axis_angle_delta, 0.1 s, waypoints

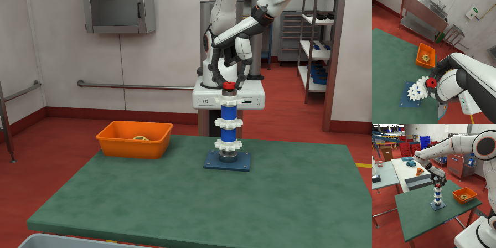R 557 44 258, 1 0 -100, -42 -91 0, 30, tips 21 41 176, 34 93 178, 8 91 177, -14 61 80, -31 59 72. Base. Camera 1603 38 517, -93 -11 -35, -11 99 -2

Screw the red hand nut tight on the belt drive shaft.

position: 0.1 -0.2 0.1; rotation: 0.00 0.02 -1.00 39.0; gripper: 1.6; thumb: 0.4 3.1 -1.0; index: -0.2 -1.5 -0.4; middle: -0.1 -1.3 -0.5; ring: -0.1 0.0 -0.1; little: 0.1 0.0 0.1
base: 0.0 0.0 0.0
